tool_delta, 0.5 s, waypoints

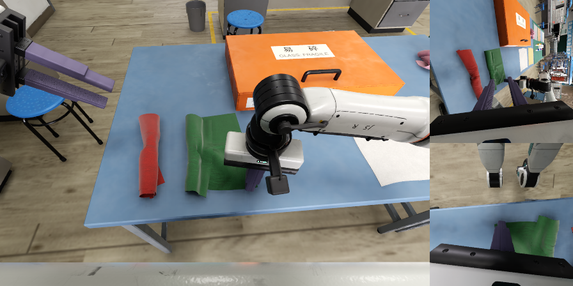R 83 444 191, 0 100 0, -99 0 15, 0. L -208 251 290, 79 60 7, 60 -80 5, 38. Base. Head 0 55. Camera 459, 0 82 57, 100 0 0

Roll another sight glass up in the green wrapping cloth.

R500512483501500498501 L524491583534500500484 B500500500
